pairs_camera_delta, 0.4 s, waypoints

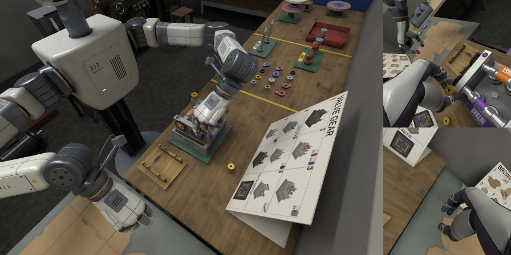R -137 226 492, 6 59 80, 83 43 -37, 24, tips 15 27 124, 23 66 126, 7 67 125, -9 40 66, -21 39 59. L 45 -2 611, 5 59 80, 81 -50 31, 18, tips 14 -30 124, 23 -64 125, 6 -62 126, -10 -43 56, -22 -41 51. Camera 657, -6 -59 -80

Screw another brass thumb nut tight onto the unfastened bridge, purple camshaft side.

R: position x=+0 y=-1 z=+0 grip=+1 thumb thumb_x=+0 thumb_y=+0 thumb_z=+0 index index_x=+0 index_y=+0 index_z=+0 middle middle_x=+0 middle_y=+0 middle_z=+0 little little_x=+0 little_y=+0 little_z=-1 | L: position x=-1 y=-1 z=+1 rotation rx=-0.5 ry=-5.4 rz=-7.8 grip=+10 thumb thumb_x=+0 thumb_y=+5 thumb_z=+0 index index_x=+0 index_y=-4 index_z=+0 middle middle_x=+0 middle_y=-6 middle_z=+0 ring ring_x=+0 ring_y=+0 ring_z=+0 little little_x=+0 little_y=+0 little_z=+0
